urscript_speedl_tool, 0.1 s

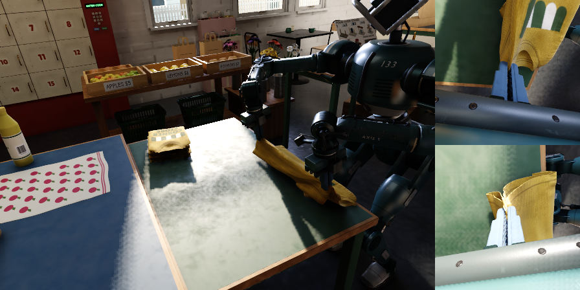R 136 526 1034, 17 98 8, 89 -19 42, 4. L 291 529 694, 16 98 8, 89 -18 42, 4. Base. Camera 618, -3 47 88, 100 7 0

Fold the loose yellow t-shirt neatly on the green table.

speedl(in_tool([-0.002, -0.073, 0.043, -0.18, -0.02, -0.01]), a=5) # right
rq_move(255) # right
speedl(in_tool([-0.004, -0.068, 0.046, -0.13, 0.01, -0.02]), a=5) # left
rq_move(255) # left
set_base([0.000, 0.000, 0.00])
